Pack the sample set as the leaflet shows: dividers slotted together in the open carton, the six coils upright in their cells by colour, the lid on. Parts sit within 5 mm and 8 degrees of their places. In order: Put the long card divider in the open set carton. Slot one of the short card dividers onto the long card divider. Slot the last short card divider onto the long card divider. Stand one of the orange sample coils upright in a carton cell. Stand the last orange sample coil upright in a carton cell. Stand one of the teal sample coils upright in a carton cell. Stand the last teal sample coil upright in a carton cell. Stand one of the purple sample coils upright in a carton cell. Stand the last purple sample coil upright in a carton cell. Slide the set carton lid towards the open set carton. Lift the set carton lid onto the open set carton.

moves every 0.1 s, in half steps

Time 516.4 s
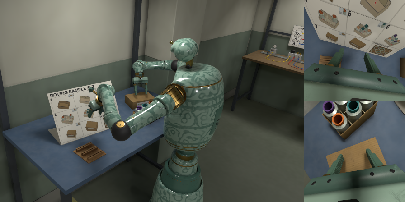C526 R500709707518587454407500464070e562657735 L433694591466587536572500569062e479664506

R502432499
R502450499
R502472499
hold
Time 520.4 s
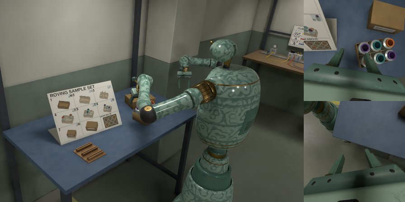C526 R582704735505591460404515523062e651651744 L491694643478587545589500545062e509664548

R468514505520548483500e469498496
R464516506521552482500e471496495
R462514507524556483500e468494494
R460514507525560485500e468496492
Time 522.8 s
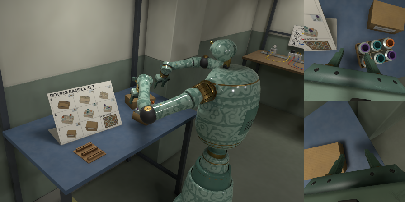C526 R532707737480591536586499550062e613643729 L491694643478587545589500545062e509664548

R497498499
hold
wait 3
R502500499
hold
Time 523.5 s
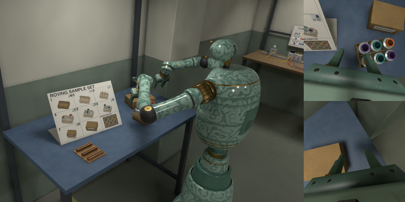C526 R531707737479591537587500549062e613643728 L491695643478587545589500545062e509664548

R502500499
R502500499
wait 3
L499502504499500498500
L496508514501500496500
L492516526501500491500e493510523
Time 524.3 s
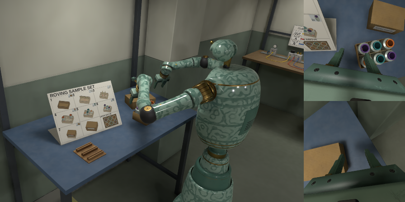C526 R531707737479591537587500549062e613643729 L490695644479587545589499545062e509665550

L488526540502500487500e488508538
L485534554501502485500e484508552
L484538565501502483500e484508565
L483540575501502483500e484504577
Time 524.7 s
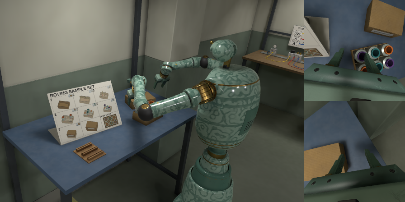C526 R531707737479591537587500549062e613643729 L487702655490589545589488544062e506667560

L482542584499502484500e483498588
L481540587496502489500e486490596
L477534588496502493500e490480601
L472522586495500497500e494470601
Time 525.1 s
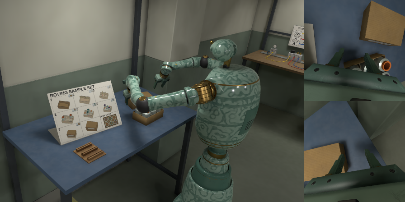C526 R531707737479591537587500549062e613643729 L483711674500591543588480543062e503665581

L465510577493498504500e500462599
L456498570495496510500e504456594
L449484562496496514500e510454585
L448470552498496518500e513454576
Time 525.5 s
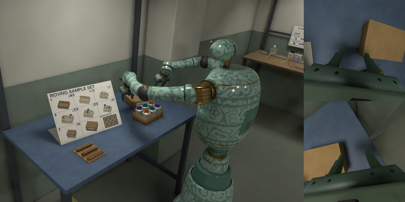C526 R531707737479591537587500549062e613643729 L474712689495592538588486545062e505656601

L449460543498494520500e516454564
L454458533498494520500e515460552
L462460526499496517500e514468540
L472468516500496513500e510478524
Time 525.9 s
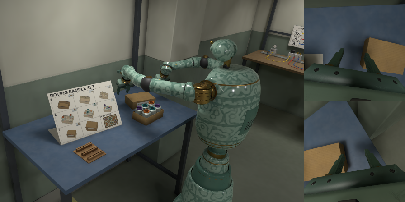C526 R531707737479591537587500549062e613643729 L466705696484592537588496548062e508648613

L484480508e507488515
hold
L500498500501500502500
hold
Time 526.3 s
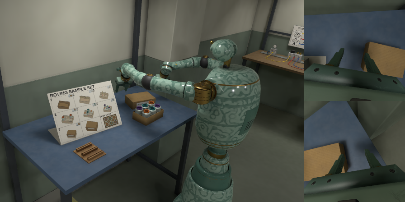C526 R531707737479591537587500549062e613643729 L463702698479591537587500549062e509646614

hold
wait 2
L502498499
L504498499
hold
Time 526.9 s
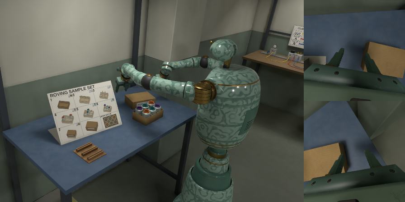C526 R531707737479591536587500549062e613643729 L463702698479591537587500550062e509646614

hold
R499514498 L503516503
R499532496 L508538504
R496550493 L510558505
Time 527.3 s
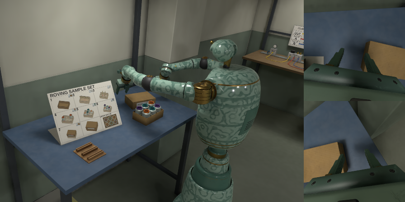C526 R531711736479591537587500549062e613645728 L464707698479591537587500549062e509648615

R496558493 L508564506
R496558493 L510566505
R494550494501498502500 L513558506
R489534491 L513542506
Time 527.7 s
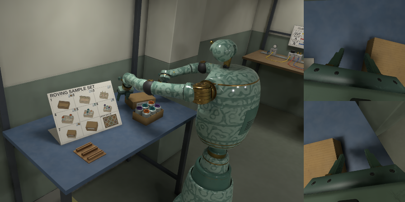C526 R529723735479591536587500550062e611653726 L466721700479591537587500549062e511656617

R486516490 L515524508
R486504490 L518510509
R487500492 L515502508
L513500506
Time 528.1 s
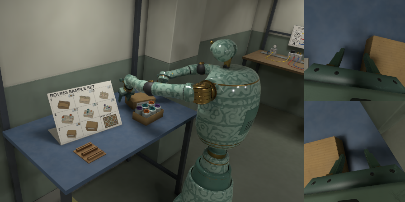C526 R527725734479591537587500550059e608655723 L468723701478591536587501550059e512658618

hold
L511500507
hold
R493496492 L511496507
R493478492 L511480507
R494454494 L511456507
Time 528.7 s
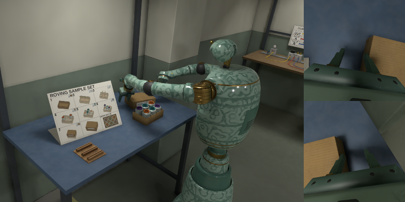C526 R527724734479591537587500549059e608654723 L468722701478591536586501550058e512657617

R496426493 L513428506
R496410489 L514412504
R498404482 L518406492501500497500
R502410470498494501500 L526412476501498497500
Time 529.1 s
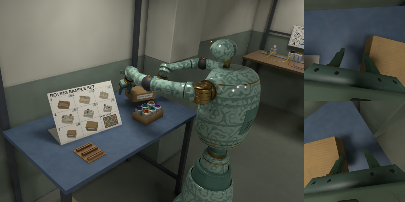C526 R527707733479590537587500549059e609644725 L468705700477591536586501551058e508647613

R510432448498490501500 L537434447501494497500
R519456430498486501500 L550458422501490497500
R522478421498484501500 L557480407501488496500
R520488417498484501500 L560488404501488496500
